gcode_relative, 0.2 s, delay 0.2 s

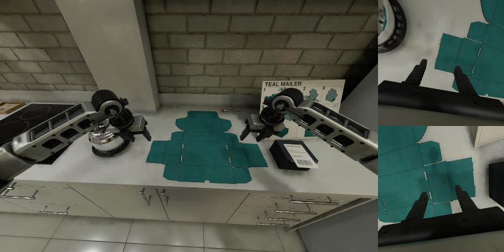R 488 -258 938, 22 10 -97, -2 -99 -11, 60. L 479 199 944, 28 -11 -95, -1 -99 11, 60. Base. Head 0 41. Camera 123 0 1324, 75 0 -66, 0 -100 0

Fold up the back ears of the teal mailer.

T1 G91 G1 X35.2 Y1.6 Z-20.6 A0.1 B3.1 C-0.4 S60.2
T2 G91 G1 X31.8 Y-25.9 Z-16.4 A0.1 B1.3 C-0.9 S60.2
